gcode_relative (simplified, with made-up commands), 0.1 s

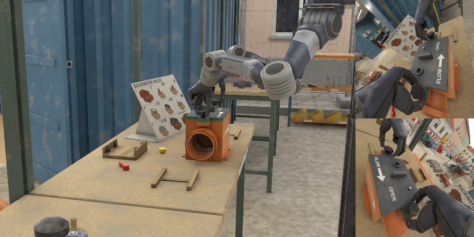R 487 -131 204, 0 -1 -100, 80 60 0, 47, tips 15 16 125, 23 78 125, 6 78 125, -10 40 65, -21 39 59. L 494 125 204, 0 0 -100, -64 77 0, 46, tips 15 -16 124, 24 -77 126, 7 -78 125, -10 -40 66, -22 -40 59. Base. Camera 212 1779 544, 22 -95 -21, -97 -23 0

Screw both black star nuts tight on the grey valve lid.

T1 G91 G1 X-0.3 Y-0.7 Z-0.6 A0.4 B-0.1 C10.0 S46.7
T2 G91 G1 X0.3 Y-0.7 Z-0.5 A-0.4 B-0.1 C10.2 S46.5
